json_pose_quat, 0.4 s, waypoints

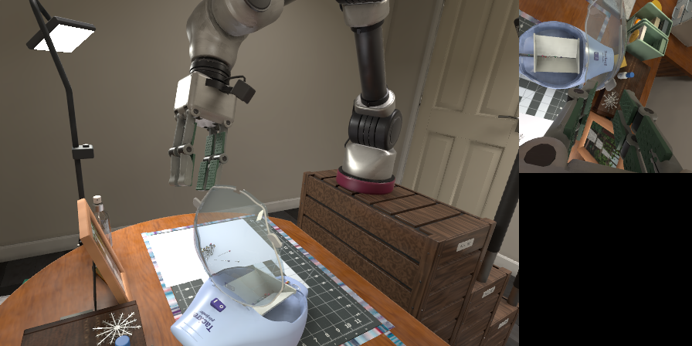R 904 143 282, 26 38 -89, 94 9 32, 33. Camera 1041 560 440, -48 -82 -32, -87 49 8
{"arm": {"position": [0.904, 0.143, 0.282], "rotation": [0.025, -0.630, -0.739, -0.237], "gripper": 0.033}}

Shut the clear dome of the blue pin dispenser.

{"arm": {"position": [0.914, 0.160, 0.251], "rotation": [0.029, -0.624, -0.744, -0.239]}}
